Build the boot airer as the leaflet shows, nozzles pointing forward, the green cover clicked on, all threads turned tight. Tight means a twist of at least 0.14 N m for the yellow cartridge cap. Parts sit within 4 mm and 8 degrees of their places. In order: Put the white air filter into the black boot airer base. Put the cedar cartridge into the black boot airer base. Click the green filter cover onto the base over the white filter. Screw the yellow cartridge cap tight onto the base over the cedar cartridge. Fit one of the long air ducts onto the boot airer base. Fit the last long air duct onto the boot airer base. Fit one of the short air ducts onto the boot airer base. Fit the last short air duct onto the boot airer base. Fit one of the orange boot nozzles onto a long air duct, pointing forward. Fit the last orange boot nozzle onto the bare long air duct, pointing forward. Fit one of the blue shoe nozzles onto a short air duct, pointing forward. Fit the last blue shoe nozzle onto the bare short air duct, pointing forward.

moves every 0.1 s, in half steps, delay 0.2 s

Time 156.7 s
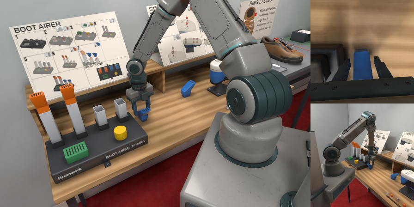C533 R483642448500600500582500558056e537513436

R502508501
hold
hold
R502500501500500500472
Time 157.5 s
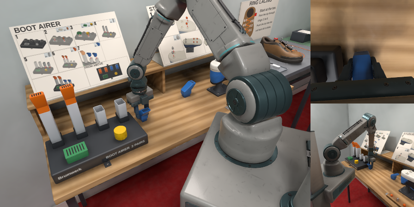C533 R483645448500600500582500558038e536514437

hold
hold
R504498501
R504480501
R502456501
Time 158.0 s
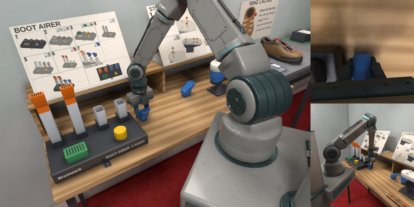C533 R483645448500600500582500558038e537514437

R502424501
R504402499498500500500
R499390496
R492390492
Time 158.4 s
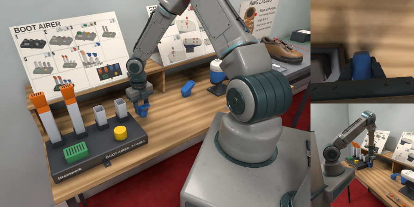C533 R483636448500600501582500557038e540509434

R476396485e498460455
R459406475500502500500e483470461
R442424462498504500500
R426442454498506500500
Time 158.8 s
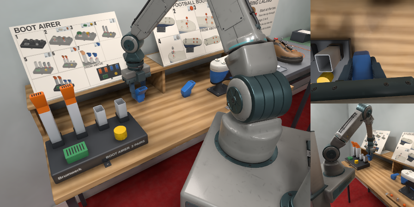C533 R479612446500600500582500557038e547496424

R416462448
R409478443500504500500
R408492441500506500500
R411500443500506502500e407538489
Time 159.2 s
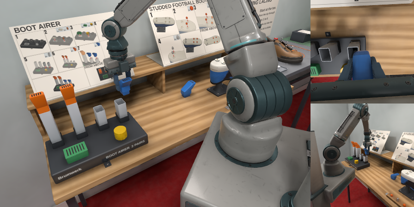C533 R463600436500600500584500555038e538495419

R426512454499504502500
R445524466499504502500
R472534484
R490538494
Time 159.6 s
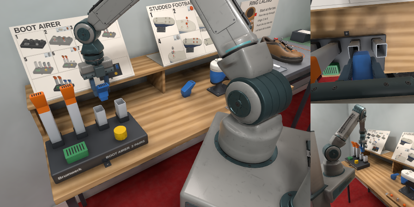C533 R446601426500600499586500551038e526500418

R502526501
hold
hold
hold
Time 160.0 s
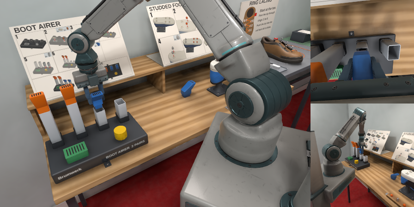C533 R443607424500600499586501551038e523503419

R504502501
R504506501
R502508501
R502510501
R502510501500500500500
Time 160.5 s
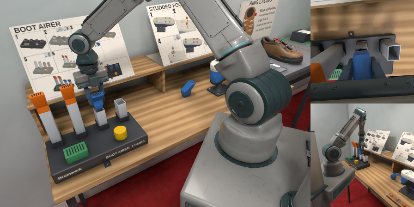C533 R443608424499600499586501551038e523503419

R504512499
R504512499
R504512501
R503512503
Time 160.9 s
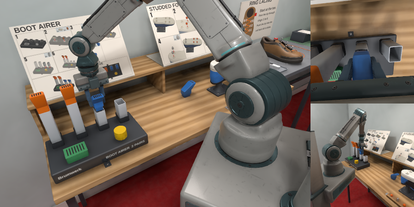C533 R443610424500600500586500551038e522504419

R503512503
R504512501
R504512501
R504512501500500500500
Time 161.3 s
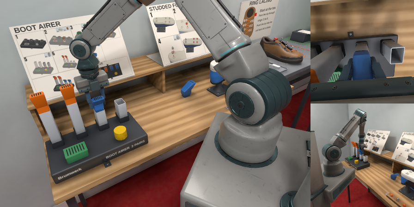C533 R443612424500600500586500551038e521505420

R502512501
R502512501
R504500499
hold
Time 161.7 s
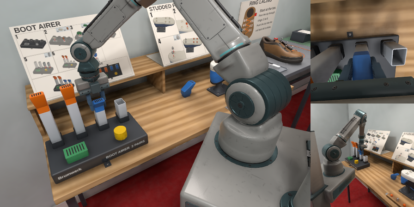C533 R443614424500600500586500551038e521506420

R502500501
hold
hold
hold
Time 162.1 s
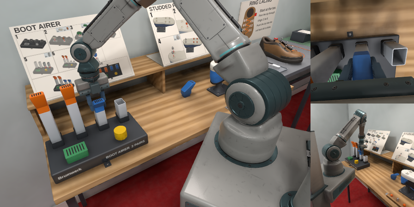C533 R443614424500600500586500551038e521506420

R504500501500500500515
hold
hold
R502484501
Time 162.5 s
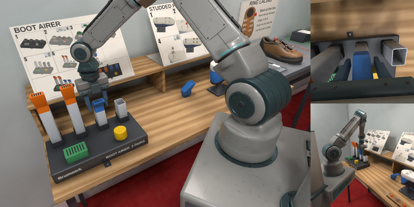C533 R443614424500600500586500551053e521506420

R502460501
R504440501
R509434504500498500503
R524446517500490500500
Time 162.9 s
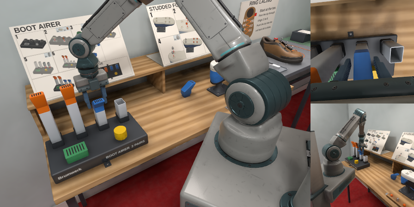C533 R443607424500600500586500551053e523502418

R547466534500480500500
R572486553498470500500e532498521
R585498566498462500500e542502529
R592508571500458500500e544504529
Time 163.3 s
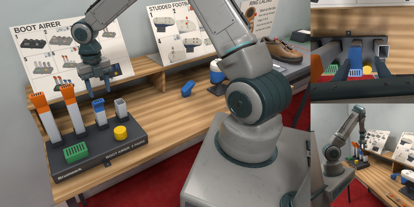C533 R451599430500600500579500561056e532498418

R594512571500458500500
R594514569500458500500
R594516571500458498500
R594516571500458498500e541512527
